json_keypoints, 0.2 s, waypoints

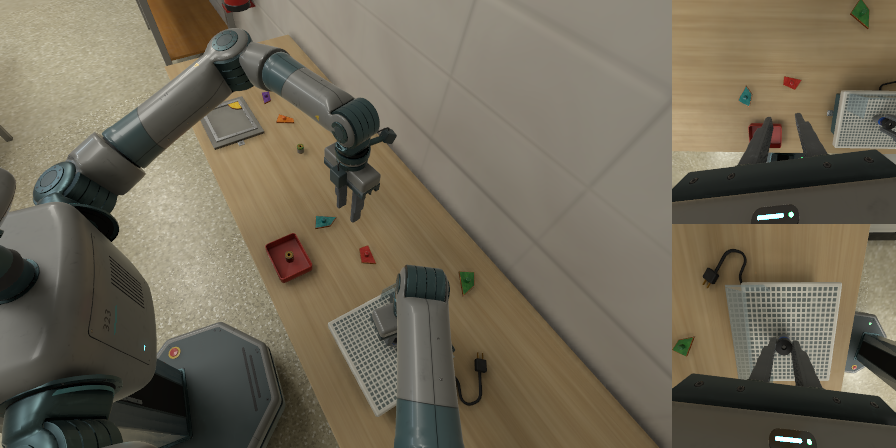R 612 -196 145, 0 0 -100, -100 1 0, 29. L 612 97 244, 0 0 -100, 30 -95 0, 42. Base. Camera 407 -345 902, 20 52 -83, 94 -35 1
{"right": {"points": [612.5, -195.4, 264.7, 636.7, -195.9, 144.6, 588.1, -195.4, 144.7]}, "left": {"points": [612.3, 96.7, 363.5, 621.3, 67.2, 243.5, 602.9, 126.3, 243.6]}, "base": [0.0, 0.0, 0.000]}

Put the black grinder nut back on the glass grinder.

{"right": {"points": [611.7, -193.5, 263.6, 620.4, -200.3, 143.6, 603.8, -188.4, 143.5]}, "left": {"points": [612.4, 97.2, 363.6, 621.3, 67.5, 243.6, 602.9, 126.6, 243.6]}, "base": [0.0, 0.1, 0.000]}
